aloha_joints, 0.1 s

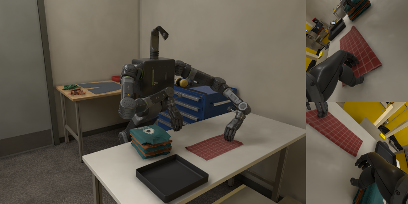R joints 59 32 -83 132 33 -101 91, 321 -66 908, -14 0 -99, 99 -1 -14, 43, tips 15 18 124, 21 76 125, 4 76 125, -13 76 122, -28 78 109. L joints 64 42 -83 57 121 -65 -91, 508 259 816, 0 -3 -100, 0 100 -3, 44, tips 15 -17 124, 21 -76 125, 4 -76 125, -13 -76 122, -28 -78 109. Torso joints 344. Base. Camera 1322 -999 1482, -77 57 -29, 60 80 2
[1.118, 0.734, -1.443, 0.999, 2.108, -1.137, -1.584, 0.45, 0.015, -0.017, 0.124, 0.021, -0.076, 0.125, 0.004, -0.076, 0.125, -0.013, -0.076, 0.122, -0.028, -0.078, 0.109, 1.027, 0.562, -1.456, 2.309, 0.583, -1.771, 1.591, 0.45, 0.015, 0.018, 0.124, 0.021, 0.076, 0.125, 0.004, 0.076, 0.125, -0.013, 0.076, 0.122, -0.028, 0.078, 0.109, 0.344, 0.000, 0.000, 0.000]

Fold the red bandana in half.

[1.115, 0.728, -1.443, 0.995, 2.107, -1.134, -1.584, 0.31, 0.016, -0.029, 0.122, 0.021, -0.070, 0.124, 0.004, -0.073, 0.124, -0.013, -0.072, 0.122, -0.028, -0.074, 0.109, 1.026, 0.562, -1.457, 2.306, 0.581, -1.769, 1.590, 0.45, 0.015, 0.017, 0.124, 0.021, 0.076, 0.125, 0.004, 0.076, 0.125, -0.013, 0.075, 0.122, -0.028, 0.077, 0.109, 0.344, 0.000, 0.000, 0.000]
